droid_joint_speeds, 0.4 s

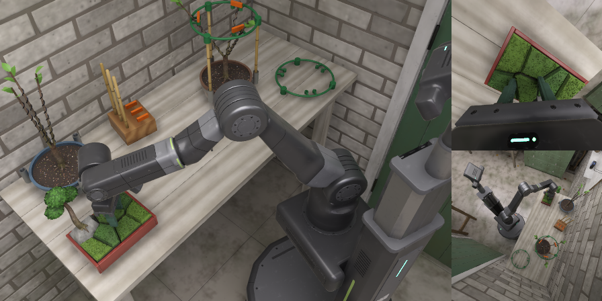R joints -76 48 57 0 75 18, 274 589 73, 0 -1 -100, -85 53 0, 45. Torso joints 335. Base. Camera -442 607 1062, 59 -30 -75, -47 -88 -2

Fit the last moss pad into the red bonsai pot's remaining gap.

[0.00, 0.00, 0.00, 0.00, 0.00, 0.00, 0.45, 0.000, 0.000, 0.000, 0.000]
